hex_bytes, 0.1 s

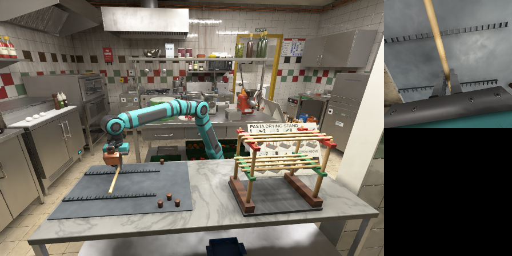R -367 482 755, 0 100 0, 98 0 19, 11. Base. Camera 589, 0 34 94, 100 0 0

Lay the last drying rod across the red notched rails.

7B48FC7658077F5797F26800800800
